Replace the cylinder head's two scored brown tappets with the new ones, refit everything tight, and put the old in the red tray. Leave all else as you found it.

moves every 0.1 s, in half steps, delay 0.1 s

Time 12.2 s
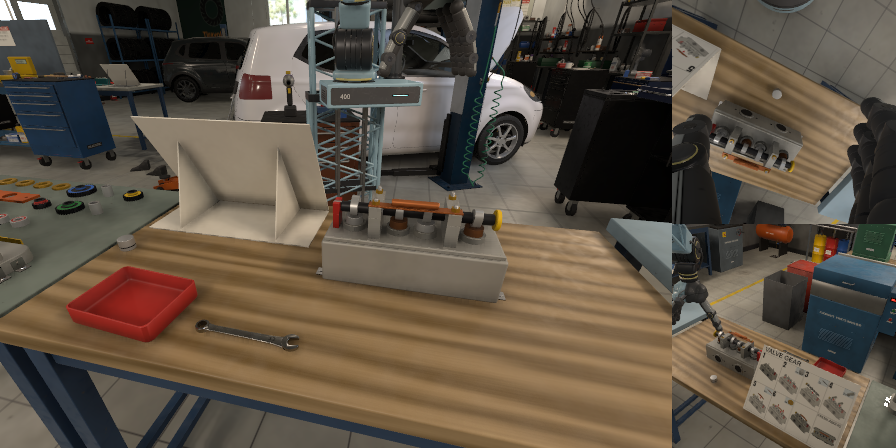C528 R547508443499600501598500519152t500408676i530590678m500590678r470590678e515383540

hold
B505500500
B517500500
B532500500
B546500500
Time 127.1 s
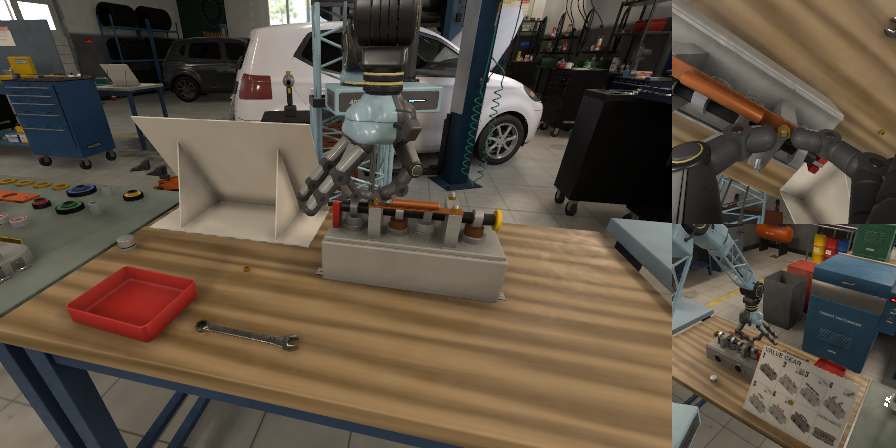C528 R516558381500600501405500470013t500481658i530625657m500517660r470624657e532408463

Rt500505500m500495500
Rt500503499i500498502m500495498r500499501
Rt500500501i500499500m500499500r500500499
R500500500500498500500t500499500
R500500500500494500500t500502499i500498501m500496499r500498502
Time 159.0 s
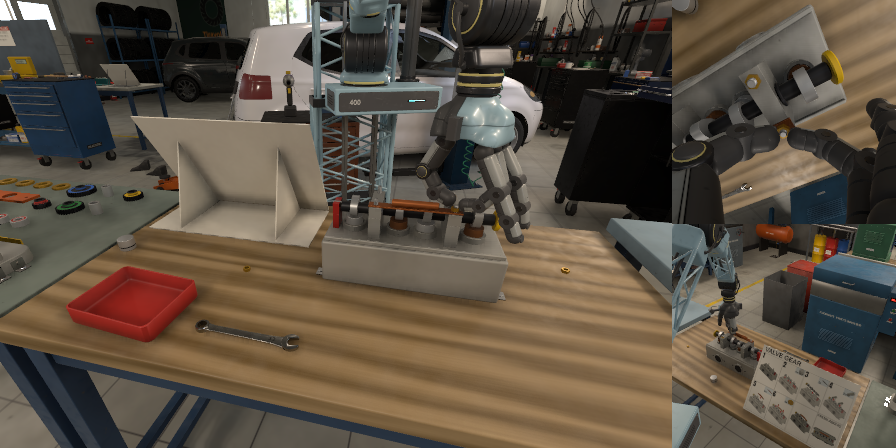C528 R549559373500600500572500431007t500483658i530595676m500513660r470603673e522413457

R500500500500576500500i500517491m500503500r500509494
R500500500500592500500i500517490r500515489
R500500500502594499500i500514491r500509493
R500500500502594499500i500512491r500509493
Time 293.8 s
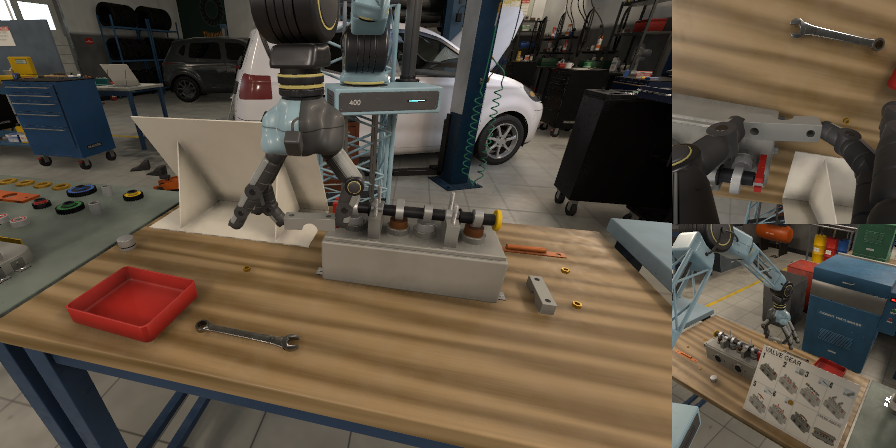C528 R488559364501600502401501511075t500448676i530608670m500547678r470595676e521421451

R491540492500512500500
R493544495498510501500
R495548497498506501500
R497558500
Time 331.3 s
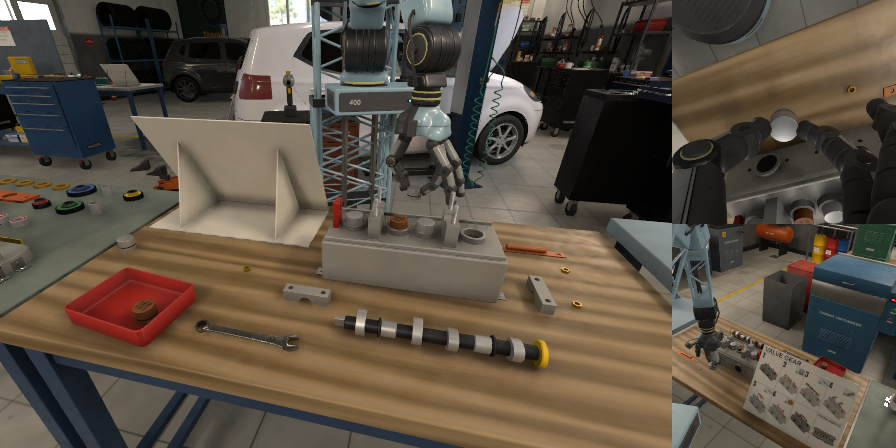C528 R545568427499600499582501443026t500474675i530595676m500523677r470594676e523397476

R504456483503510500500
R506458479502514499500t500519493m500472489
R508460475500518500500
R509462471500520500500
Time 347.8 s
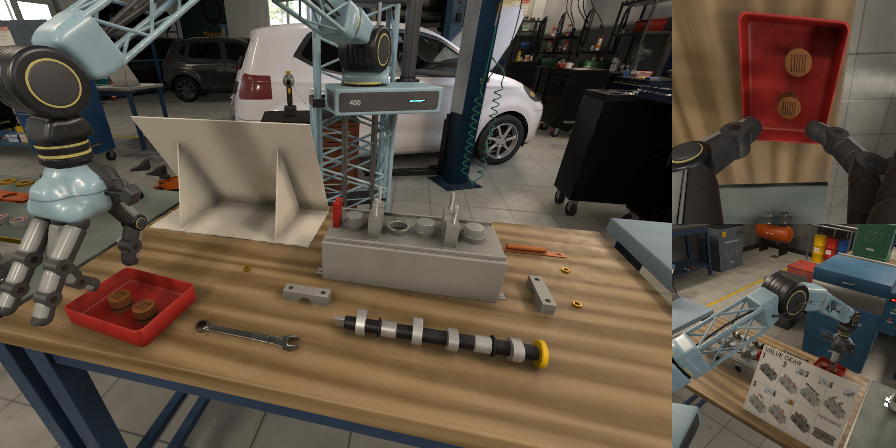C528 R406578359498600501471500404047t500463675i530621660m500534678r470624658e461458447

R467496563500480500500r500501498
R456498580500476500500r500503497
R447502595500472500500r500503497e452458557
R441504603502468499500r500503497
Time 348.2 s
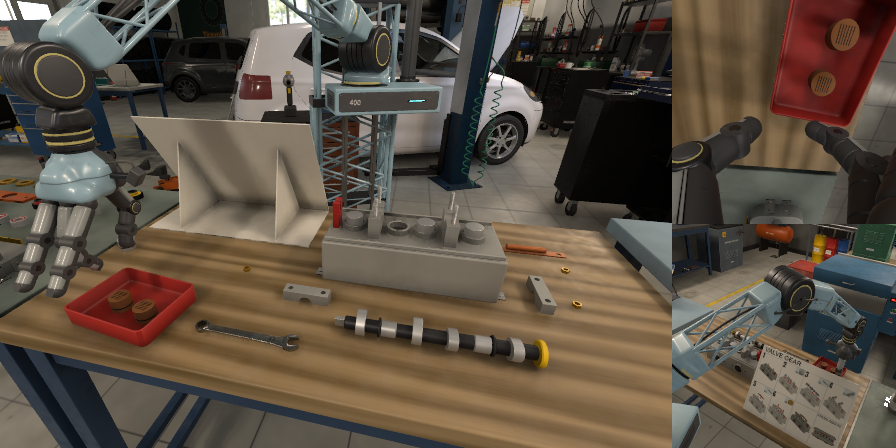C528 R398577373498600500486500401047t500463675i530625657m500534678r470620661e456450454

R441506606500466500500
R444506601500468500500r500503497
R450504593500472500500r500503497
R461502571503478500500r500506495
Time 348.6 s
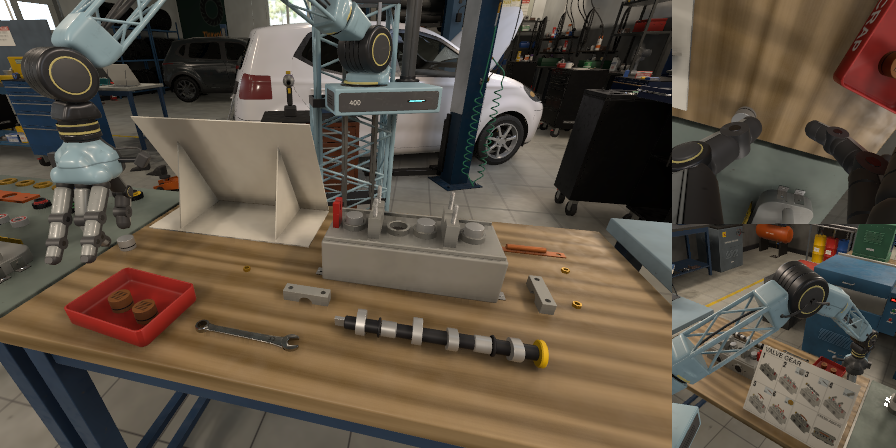C528 R386579394498600500510500400047t500463675i530625657m500534678r470618663e446442467

R474502546503486500500r500507494
R490500522500492500500r500507493
R497502508500498500500r500503497
Rr500502498
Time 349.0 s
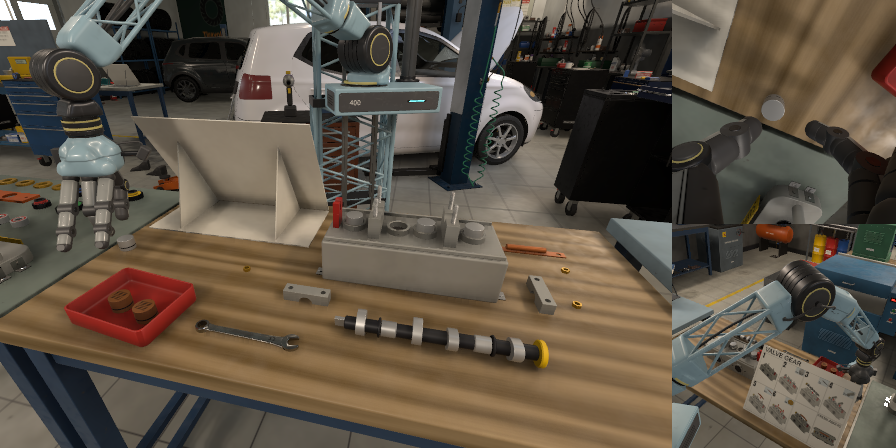C528 R382579402498600500519500402047t500463675i530625657m500534678r470623659e441440474

R502500499r500503497
Rr500504496
R501506507
R500514513
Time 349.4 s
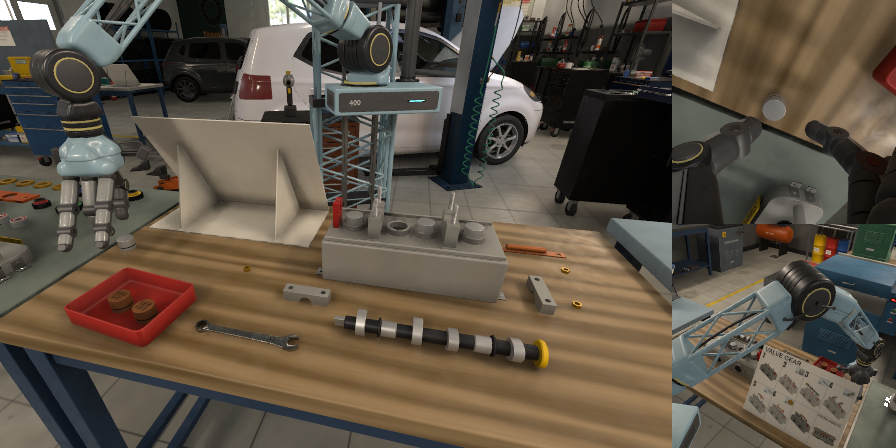C528 R382579402498600500519500402047t500463675i530625657m500534678r470622660e441440474

R500522516r500503497
R499522517
R501524510
R501524504
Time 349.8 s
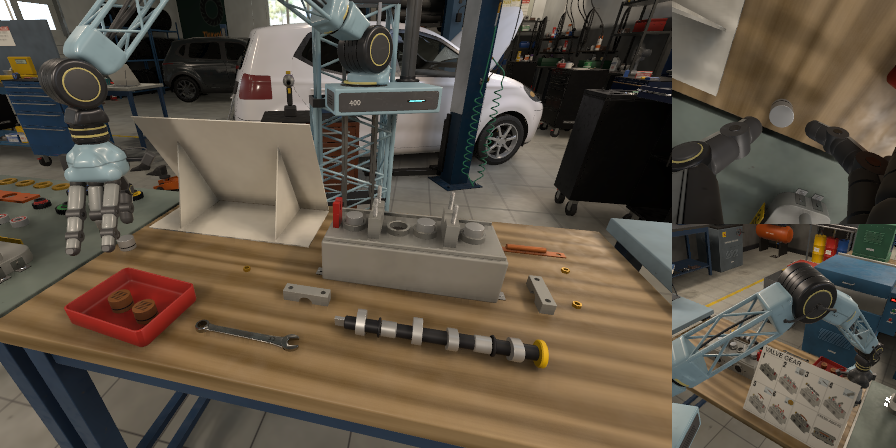C528 R381584405498600500519500402047t500463675i530625657m500534678r470621660e440440475

R501522502r500503497
R500522500
R500520500
R502520499r500503497
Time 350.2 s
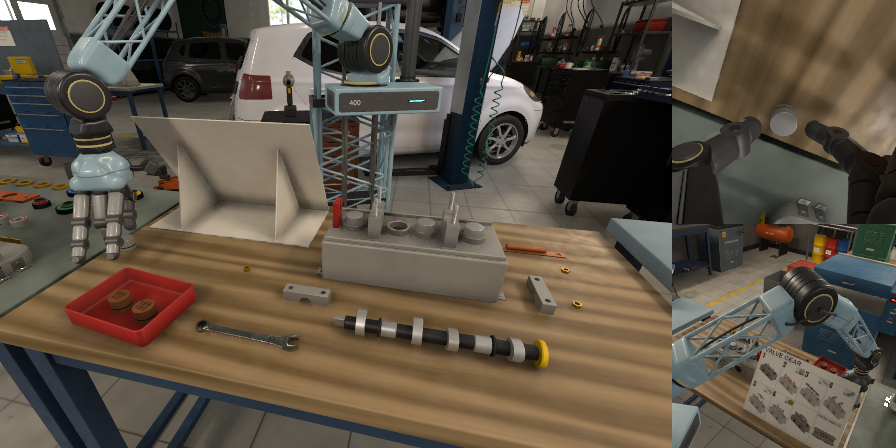C528 R382588406499600500519500402047t500463675i530625657m500534678r470620661e439443474

R500512500
Rr500503497
R500500500r500503497
Rr500503497
Rr500503497
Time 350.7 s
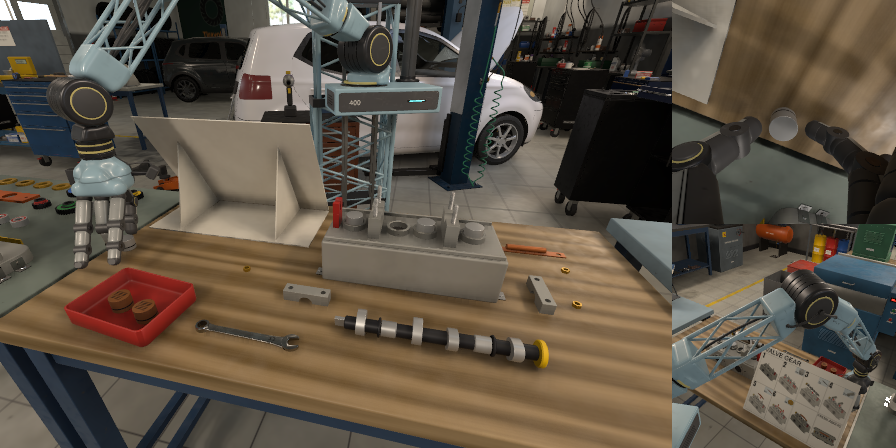C528 R381591406498600500519500402047t500463675i530625657m500534678r470618663e438445473

hold
Rt500502500m500497500r500509493
Rt500506500m500493500
Rt500509500m500490500
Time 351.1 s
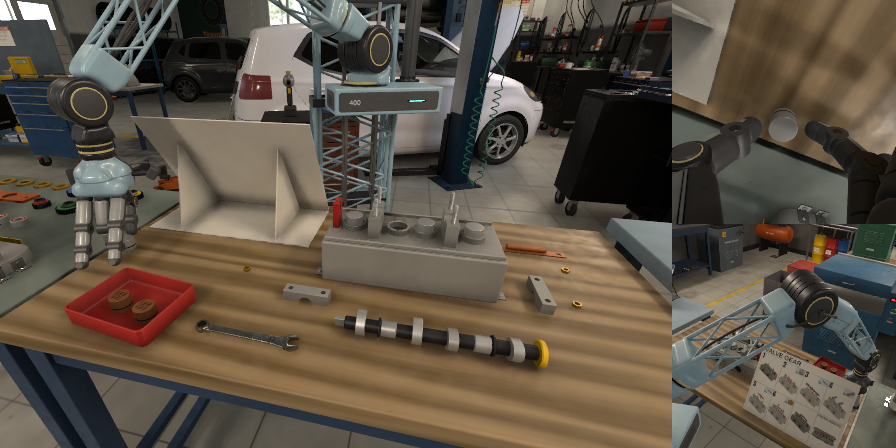C528 R382591406498600500519500402047t500464675i530625657m500534678r470617664e439445473

Rt500511500m500494500
Rt500504500m500495500
Rt500504500m500496500
Rt500505498i500499501m500488496r500499500
Rt500514495i500495504m500476490r500496503
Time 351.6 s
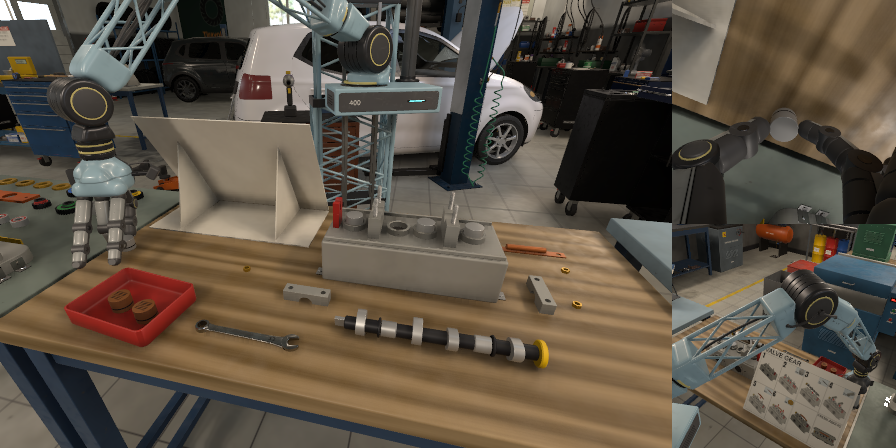C528 R382591406498600500519500402030t500472676i530625657m500525678r470623658e439445473

Rt500520492i500492507m500468485r500493506
Ri500493506m500471487r500494505
R500496500t500521492i500492506m500470487r500495504
R500490500i500491506r500495504
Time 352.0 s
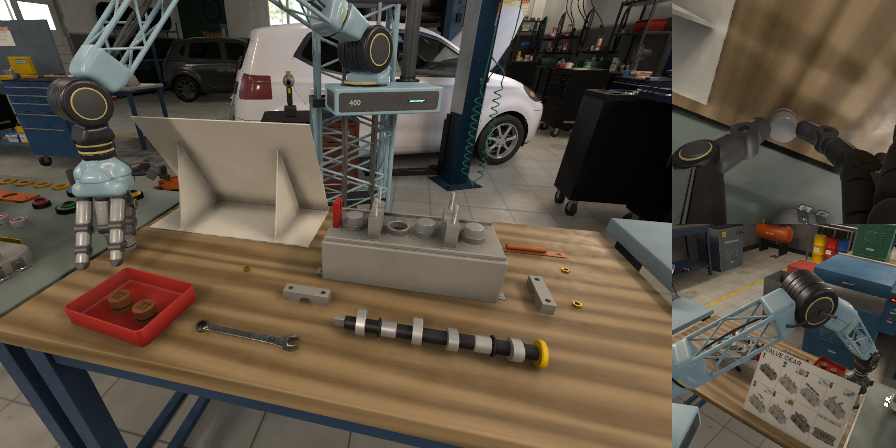C528 R382591406498600500519500402026t500473675i530618663m500523677r470615666e438445473

R500480500i500493505m500469487
R501472502i500492505r500497502
R501470502i500492505
R500472500
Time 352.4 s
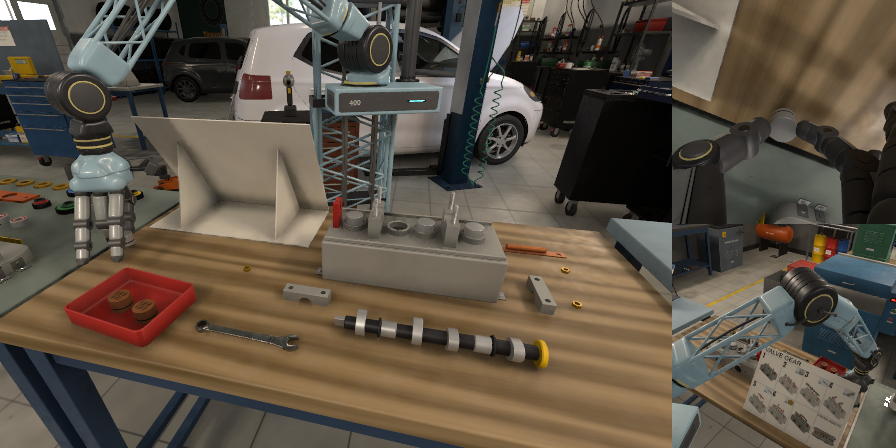C528 R382587406498600500519500402026t500474675i530609670m500523677r470608670e439443474

R500478500i500495502r500501499
R500488500
Ri500496502m500470487
Ri500495502
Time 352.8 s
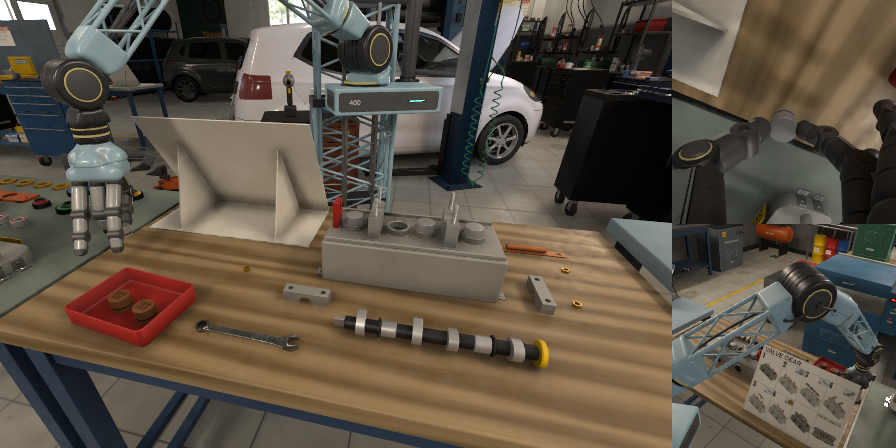C528 R382583406498600500519500402026t500474675i530600674m500523677r470604673e440440475

hold
R500488500
R500468500
R500438500
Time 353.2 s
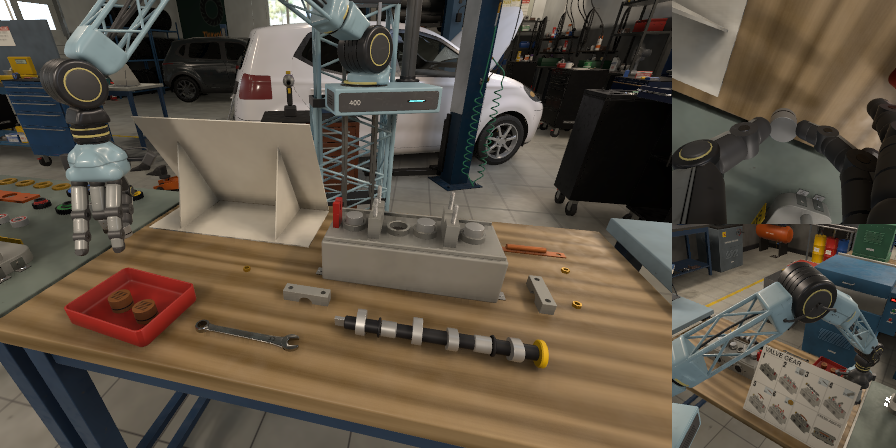C528 R382583406498600500519500402026t500474675i530595676m500523677r470603673e440440475

R501406502
R500392500
R500398500
R503420500502500499500
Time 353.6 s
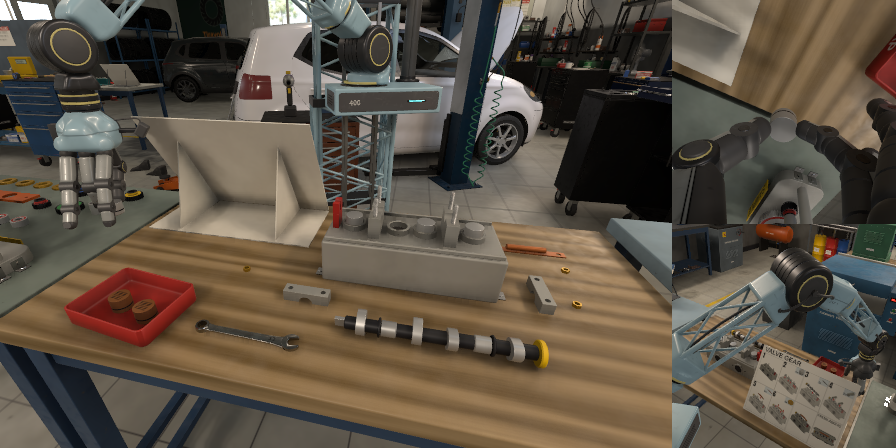C528 R382569406498600500519500402026t500474675i530595676m500523677r470603673e444430479

R507440499
R514454498
R520460496502502499500
R529462497
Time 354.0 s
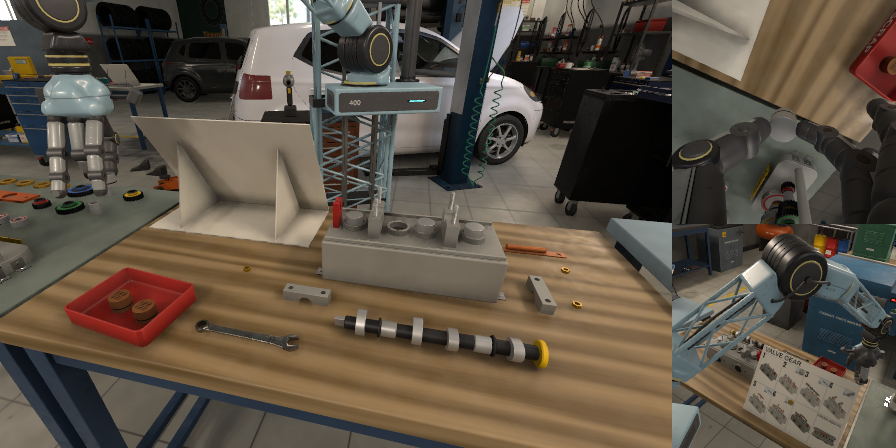C528 R383553406498600500519500402026t500474675i530595676m500523677r470603673e448423482

R536466496501504502500
R543468495
R550470494500504500500
R554474493502504499500
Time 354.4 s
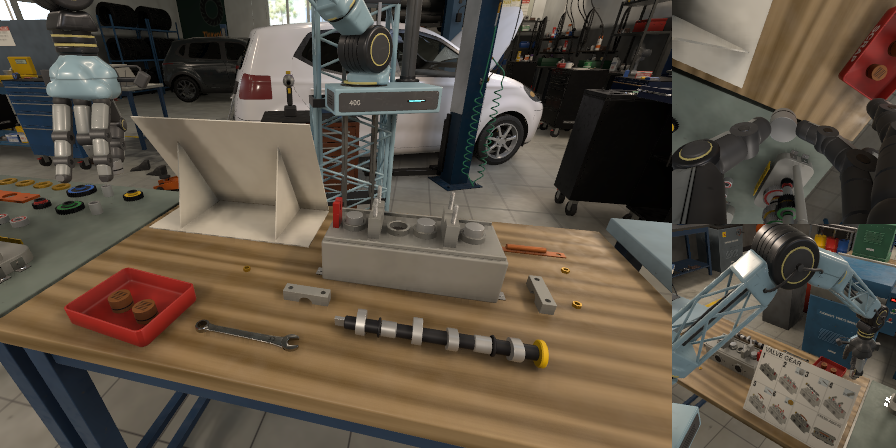C528 R389546405498600500517501401026t500474675i530595676m500523677r470603673e454418483

R562476492502506499500
R570480490502506499500
R576480490500506500500
R583484489500506500500e538470507
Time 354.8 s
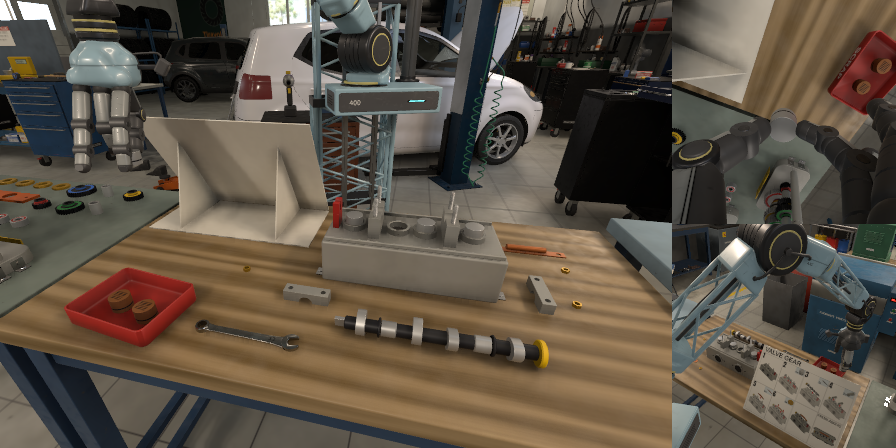C528 R402540403498600501513501401026t500474675i530595676m500523677r470603673e462411483

R589486487499506498500e539470506
R596490486500506497500e545472501
R603492485502508499500e553474497
R613496485502510499500
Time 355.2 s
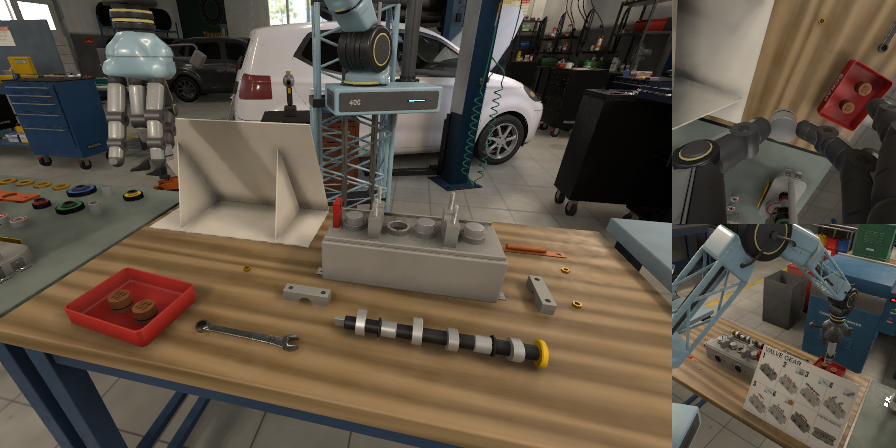C528 R420537400498600500508500400026t500474675i530595676m500523677r470603673e470405484

R619496485502510499500
R623496484502508499500
R625496483500510500500
R626498481500510500500
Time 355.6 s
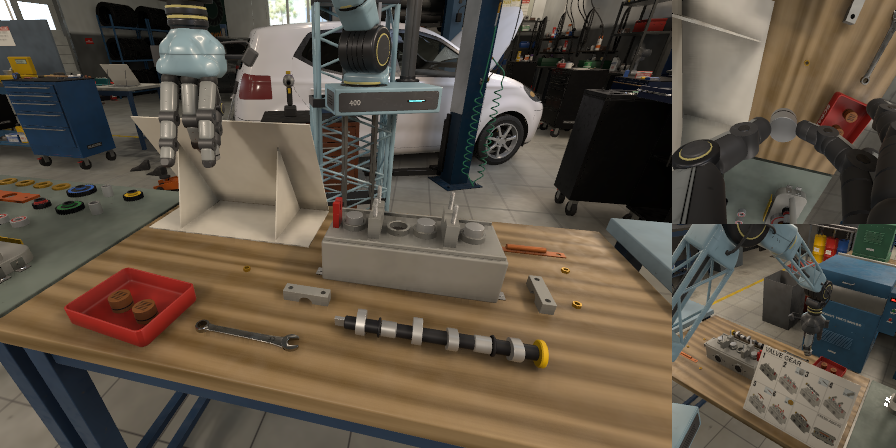C528 R444537397498600501502501400026t500474675i530595676m500523677r470603673e482400483

R626496484500510497500
R626498484500508497500
R623496484500510500500
R620498484500510500500
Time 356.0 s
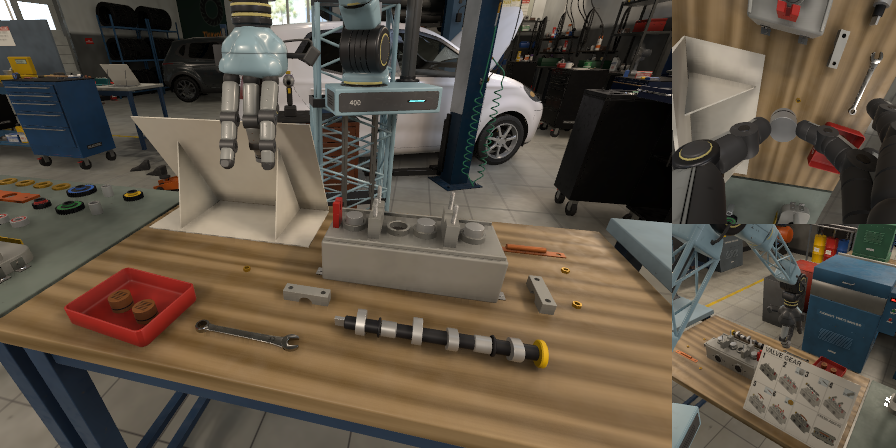C528 R469536394499600501494501400026t500474675i530595676m500523677r470603673e494397482

R613500485502508499500
R602502487500506497500
R595504487499506498500
R590508488500508500500
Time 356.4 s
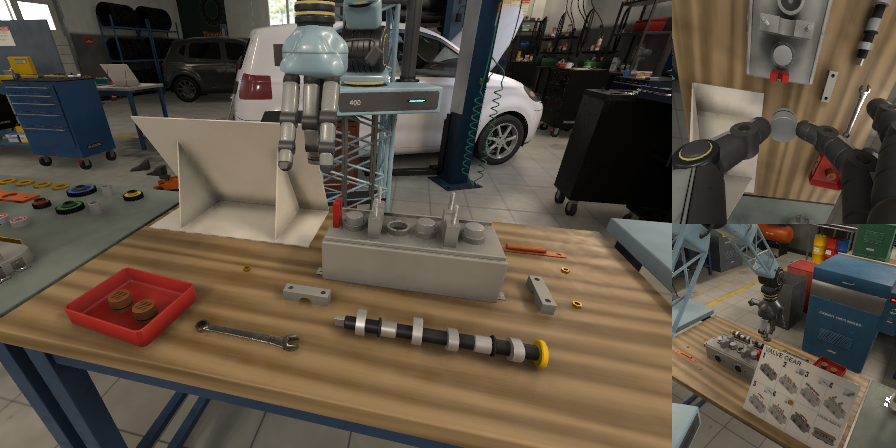C528 R493536390499600501488501401026t500474675i530595676m500523677r470603673e505396480

R585512488502506499500e528504484
R575514489500506497500e523506483
R567516492499506498500e524508485
R563520493e525510484
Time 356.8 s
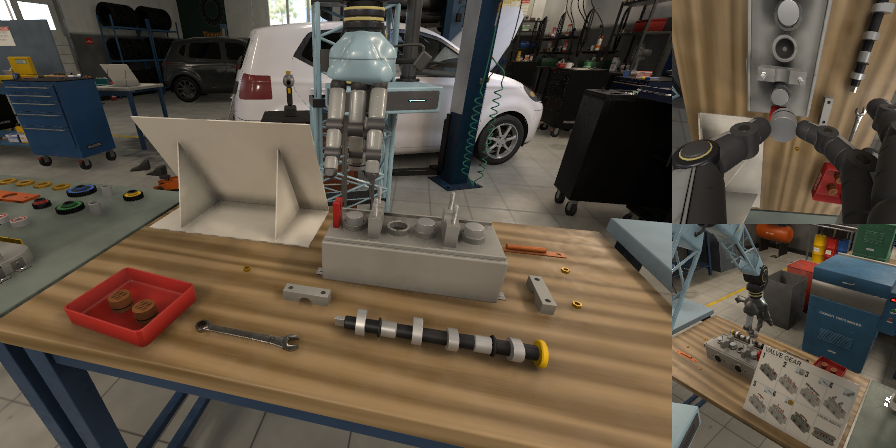C528 R510539388499600501483501401026t500474675i530595676m500523677r470603673e512396477

R559524492500504500500e524512482
R548526491500504500500e520514480
R540528495500504500500
R534532497
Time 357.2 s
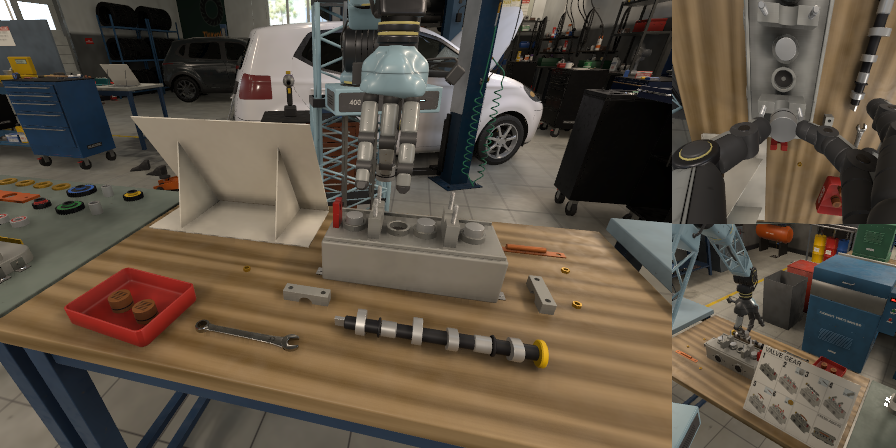C528 R522543386499600501480501402026t500474675i530595676m500523677r470603673e517399474

R529536497499502498500
R520538496
R513542500
R507544499
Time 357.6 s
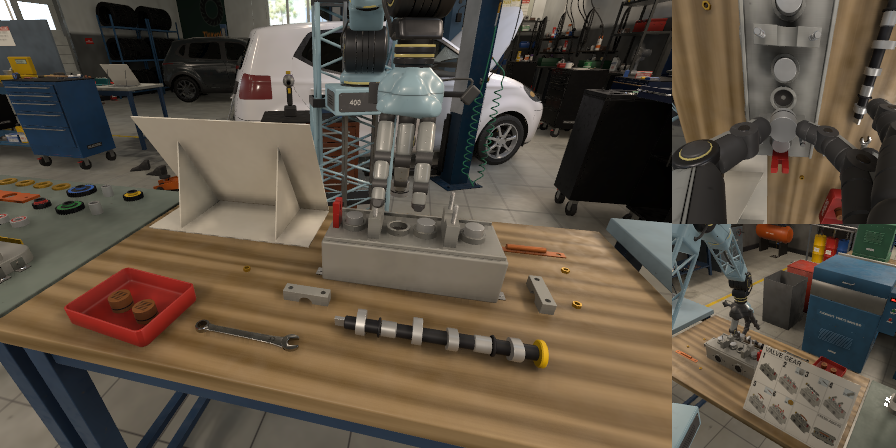C528 R528551385499600501479501402026t500474675i530595676m500523677r470603673e519402469

R503546500
R500536500i500499500m500471488
R498518501
hold
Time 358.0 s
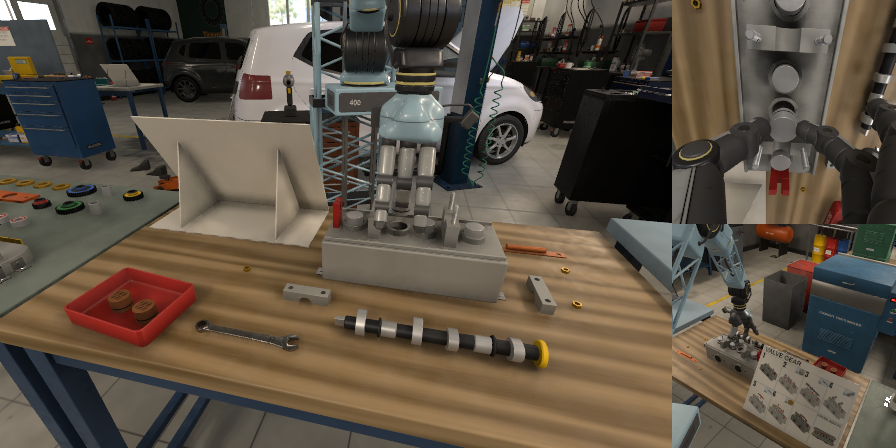C528 R529560385499600501479501402026t500474675i530595676m500523677r470603673e520406464

hold
hold
R500508500
R500518500
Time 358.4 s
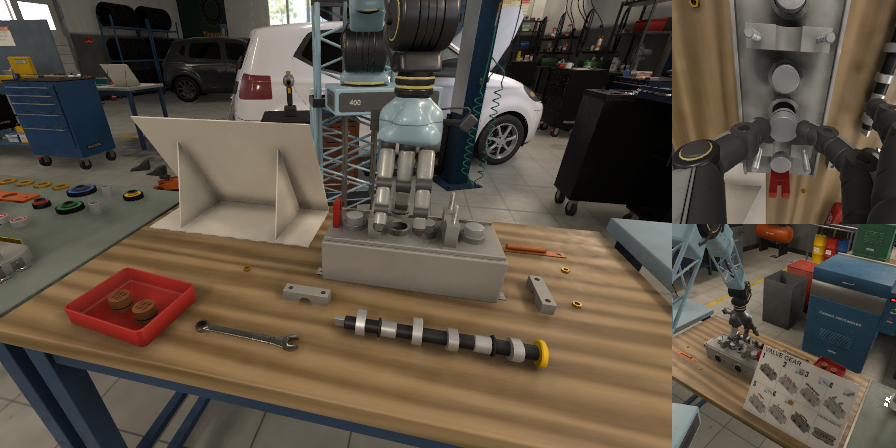C528 R529560385499600501479501402026t500474675i530594676m500523677r470603673e520406464

R500524500501502502500
R500522500
R500518500
R498514501
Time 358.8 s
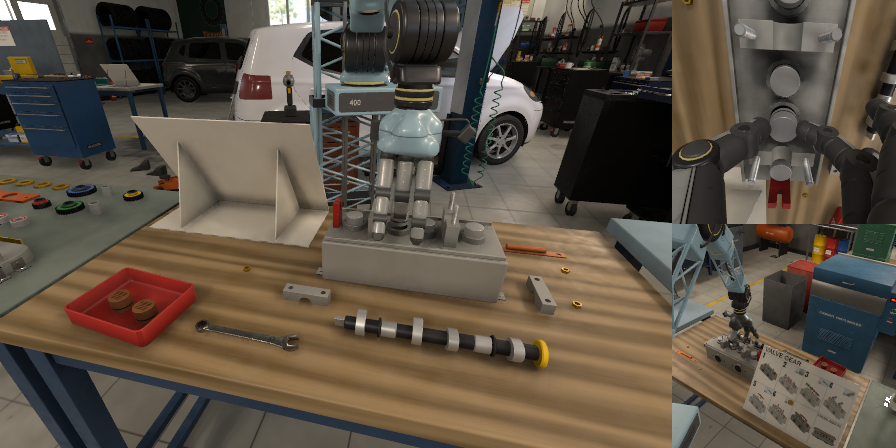C528 R529565385498600502478501402026t500474675i530594676m500523677r470603673e521409462

R500512500
R501512502
R500512500
R500510500
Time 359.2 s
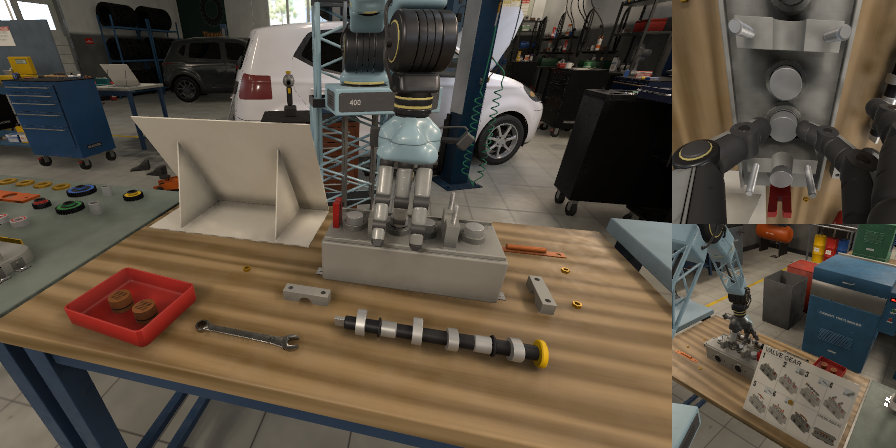C528 R529568386498600502478501402026t500474675i530594676m500523677r470603673e521410460

hold
R500502500
R500500500
hold
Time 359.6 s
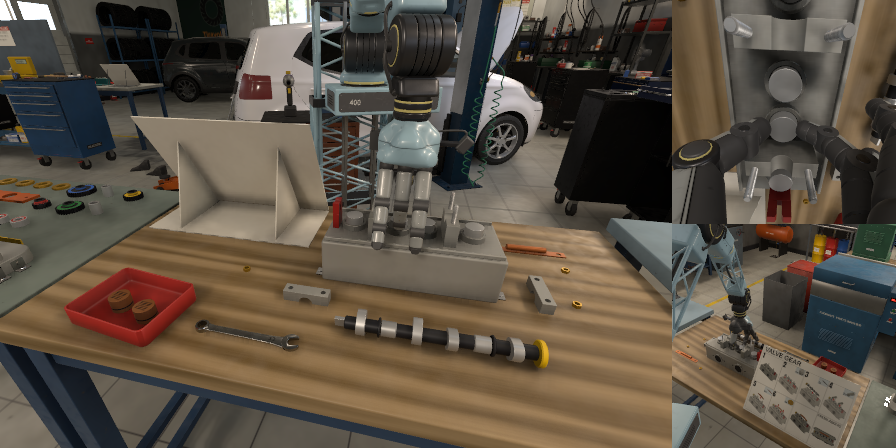C528 R529569385498600502478501402026t500474675i530594676m500523677r470603673e521411459

Rt500515495m500478492r500504498
Rt500505499m500492498r500501499
Rt500499500m500499500r500499500
R500500500500498500500m500500499r500499501
Rt500499500m500500499r500496502
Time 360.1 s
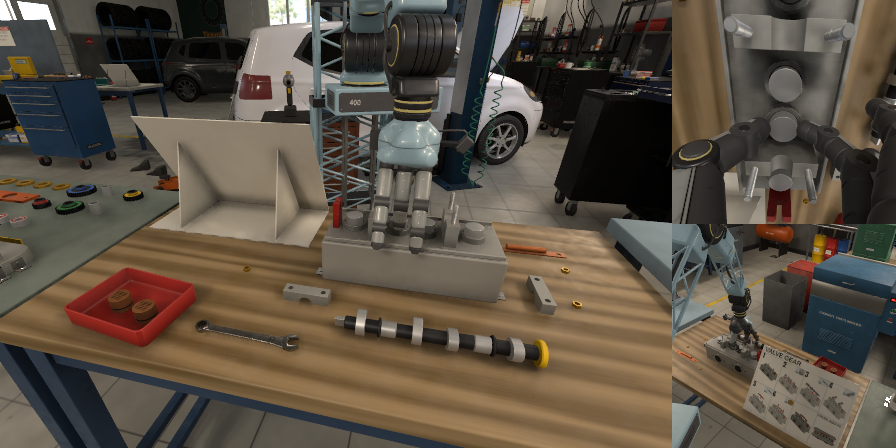C528 R529568385498600501478501402028t500473675i530594676m500524678r470603673e521411459

Rm500500499
R500500500500502500500t500498500i500504498m500502500r500503498
R500492500
R500482500
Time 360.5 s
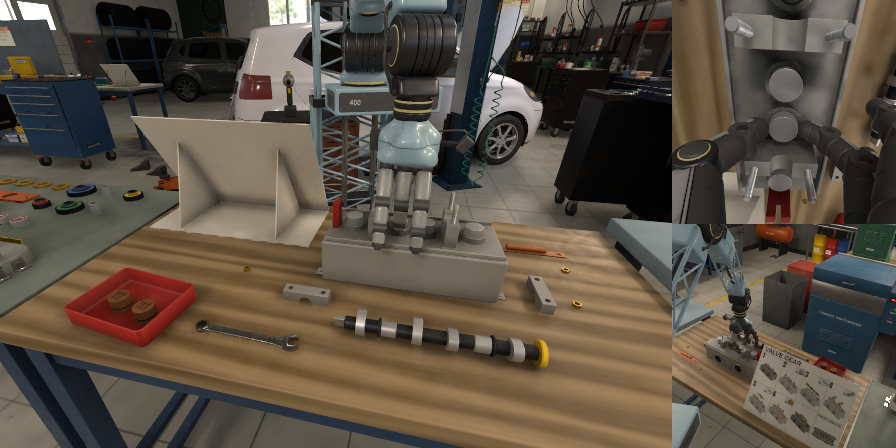C528 R529569385498600502478501402031t500471675i530595676m500526677r470601674e521411459

R500474500i500509496m500501500r500508495
R500470500i500514493m500501500r500513491
R500470494i500519488r500513490
R501474489i500517488m500501500r500511492
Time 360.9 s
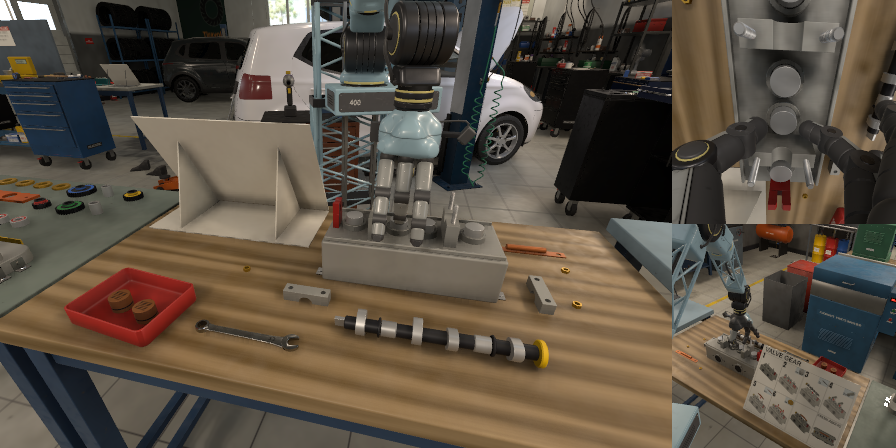C528 R529564385498600501478501402034t500470675i530605671m500527677r470611668e521409462

R503482476i500512491m500501501r500508493
R507490462i500507494r500506495
R510498444i500504497
R511506427
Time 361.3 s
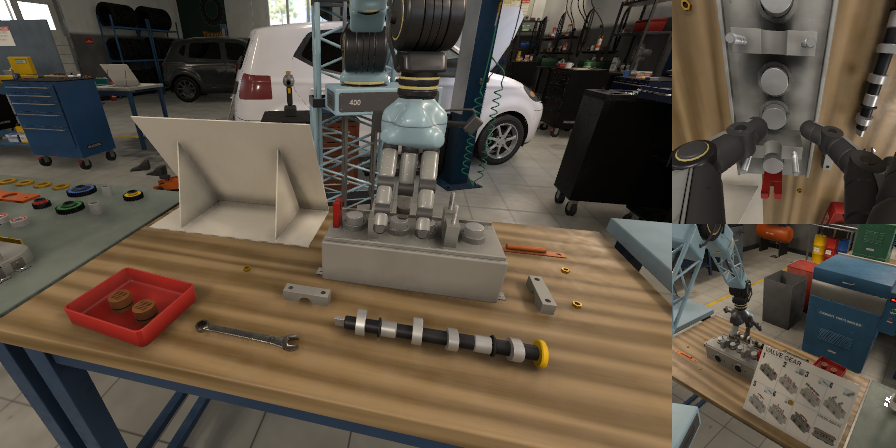C528 R529560381499600501478501402035t500470675i530622659m500528678r470623659e521409462

R513514407
R515520398
R513520405e500566445
R512520419497500500500
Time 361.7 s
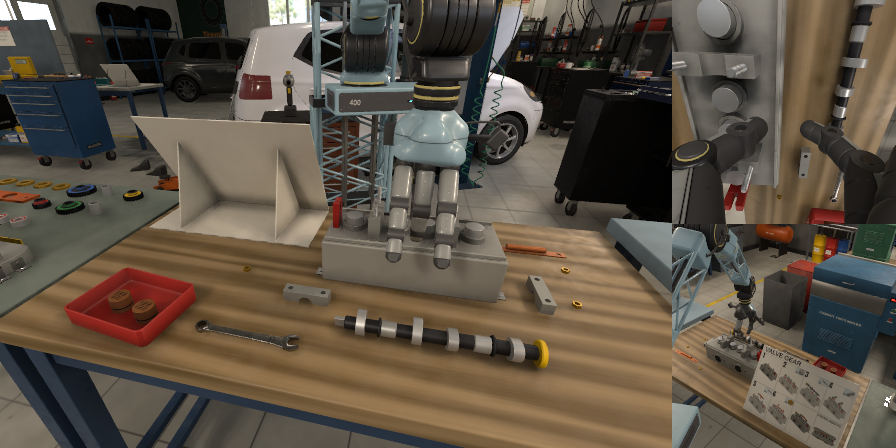C528 R532562363498600502478502402035t500470675i530625657m500528678r470625657e523420451

R510520431
R510524438
R508526445
R506528452
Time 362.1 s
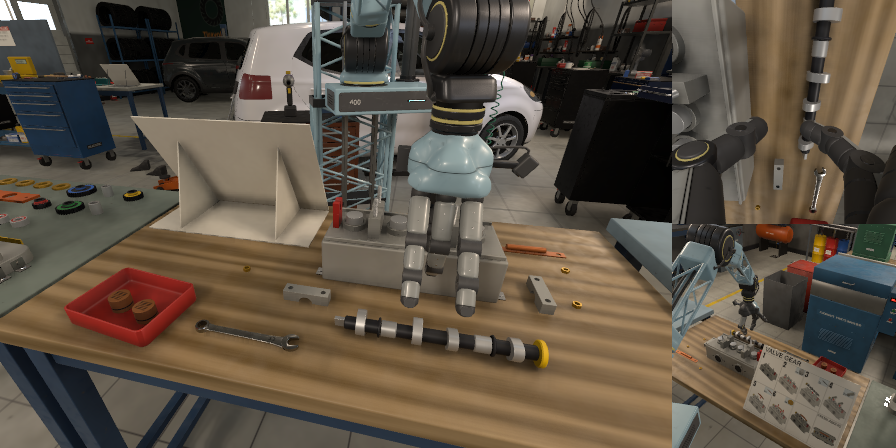C528 R535567348498600502478502402035t500470675i530625657m500528678r470625657e524432442

R505532459
R505536466
R503540473
R502540480
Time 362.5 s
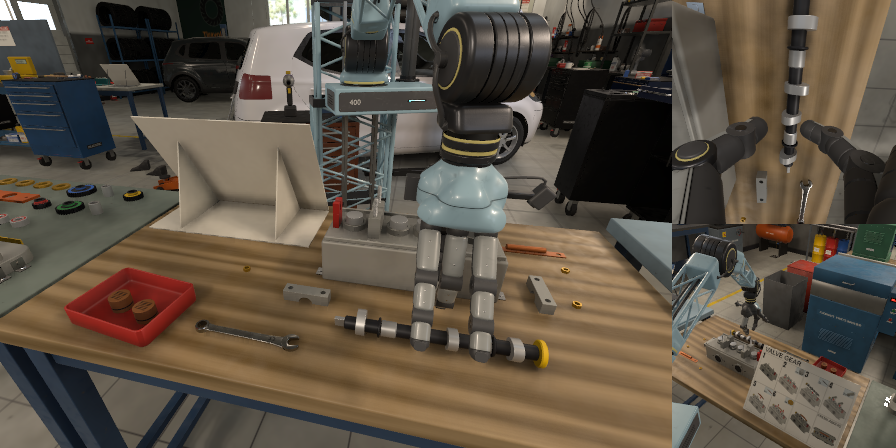C528 R536573339498600502478501402035t500470675i530625657m500528678r470625657e525443436

R501540489
R500534494
R500520497
hold
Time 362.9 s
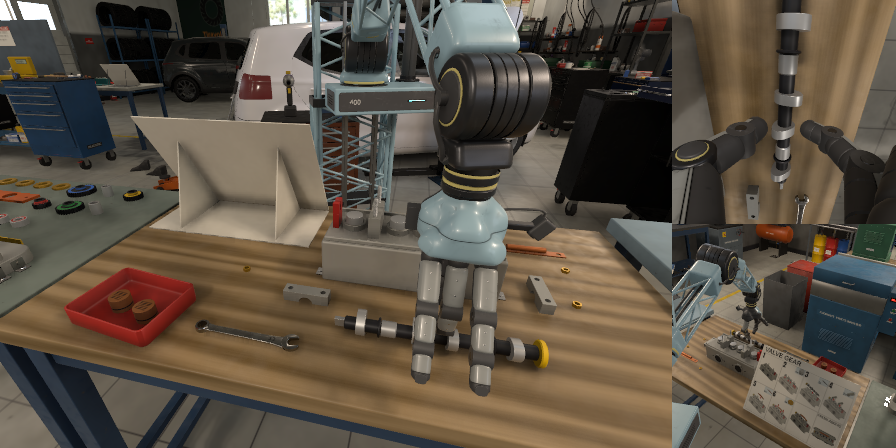C528 R536581337498600502478501402035t500470675i530625657m500528678r470625657e526450433

hold
hold
R500518500
R500536500
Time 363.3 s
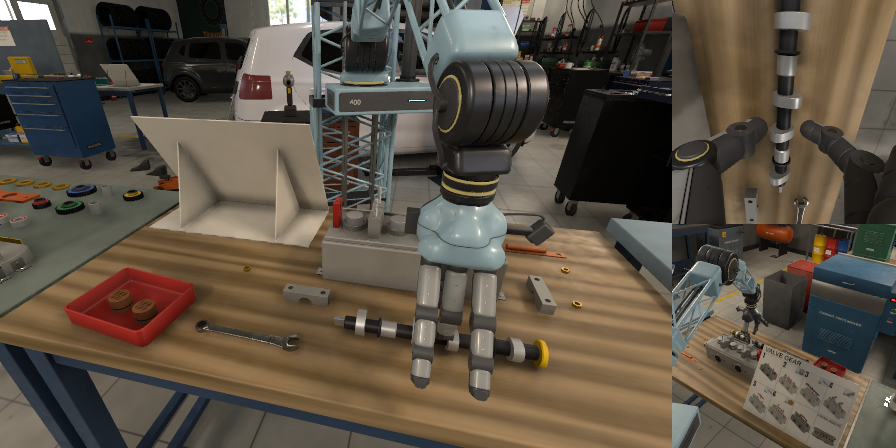C528 R536582336498600501478501402035t500470675i530625657m500528678r470625657e526450433

R500540500
R502528499
R501522502
R501524502
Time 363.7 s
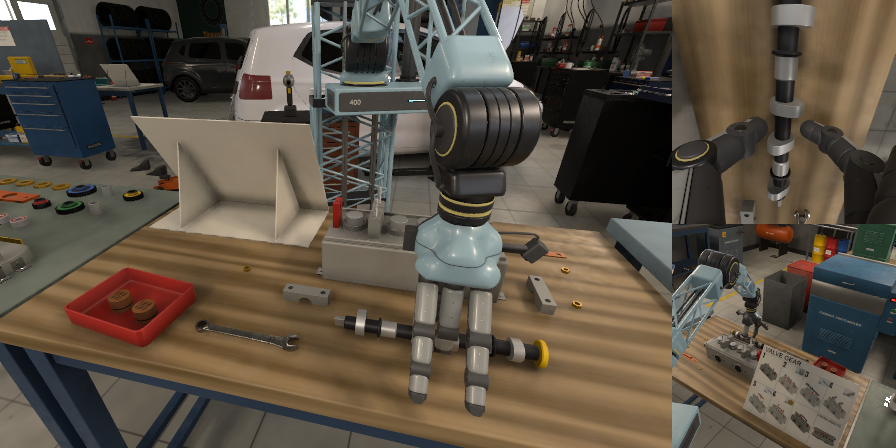C528 R536589336498600501478501402035t500470675i530625657m500528678r470625657e526455431

R500522500
R500518500
R500512500
hold
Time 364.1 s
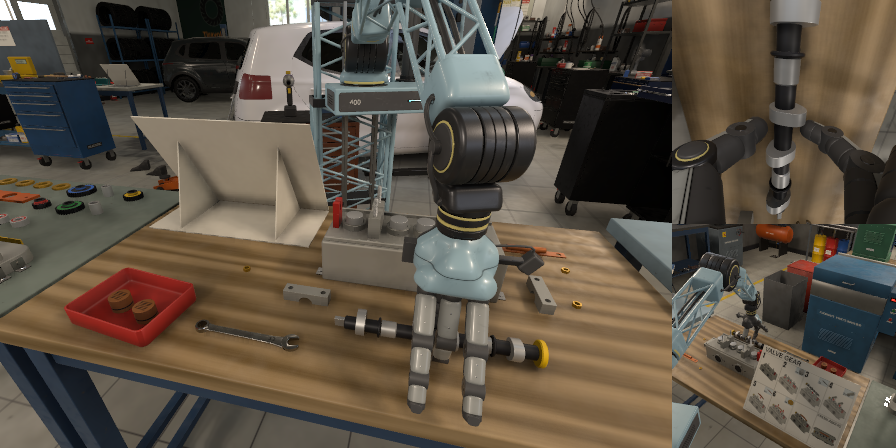C528 R536593336498600501478501402035t500470675i530625657m500528678r470625657e526457430

hold
Rt500501500m500498500
Rt500504500m500495500
hold
Rt500504500m500495500
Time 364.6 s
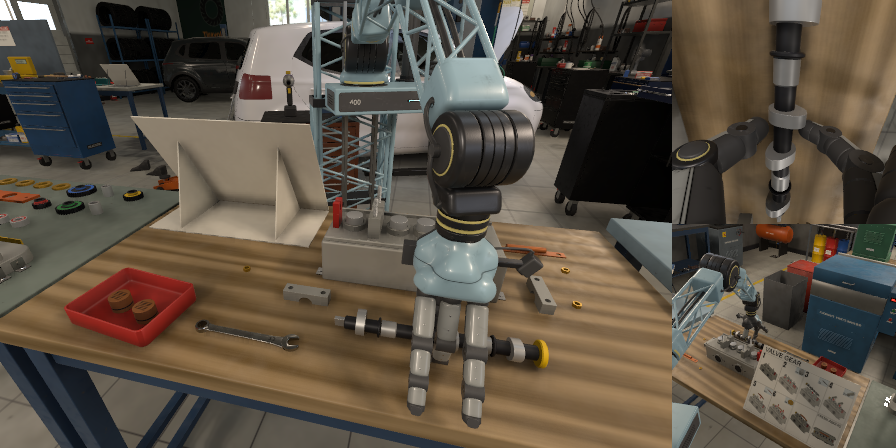C528 R536594336498600501478500402030t500472675i530625657m500525678r470624657e526458430

Rt500504500m500495500
Rt500504500m500495500
Rt500504500m500495500
Rt500504500m500495500
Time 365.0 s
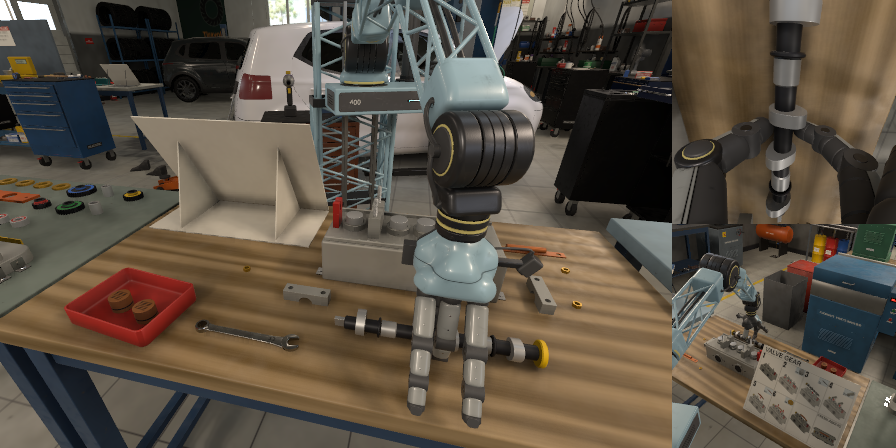C528 R536594336498600501478500402021t500476675i530625657m500520678r470625657e526458430

Rt500504500m500495500
Rt500502499m500494498
Rt500510496i500497503m500482492r500495504
Rt500518492i500493506m500471485r500493506
R500500500t500520491i500491508m500469484r500493506
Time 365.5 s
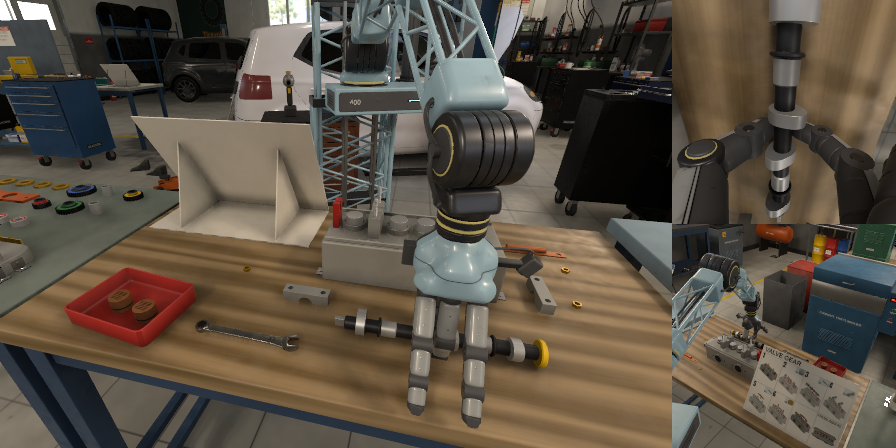C528 R536594336498600501478501402015t500478675i530623659m500516677r470622659e526458430

R500494500i500492506m500470485r500492506
R500486500t500520492i500491506r500492506
R500474500i500494504r500492506
R500462500i500498501r500492505
